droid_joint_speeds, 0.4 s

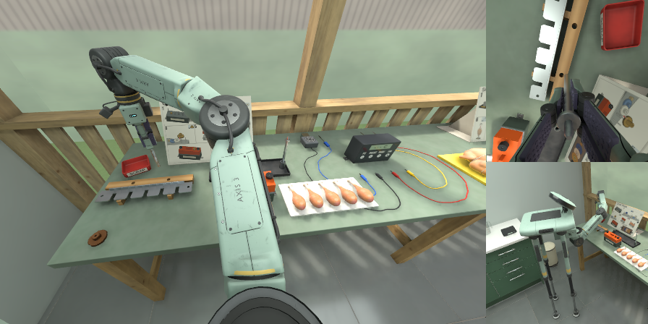R joints -21 117 -93 59 -65 101 -49, 597 491 1000, 0 0 -100, 76 65 1, 10. Torso joints 580. Base. Head 18 40. Camera 237 26 1319, 73 23 -64, 30 -95 0

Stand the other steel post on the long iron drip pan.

[0.59, 0.04, 0.13, 0.38, 0.04, -0.04, -0.07, 1.00, 0.000, 0.000, 0.000, 0.000, 0.00, 0.00]
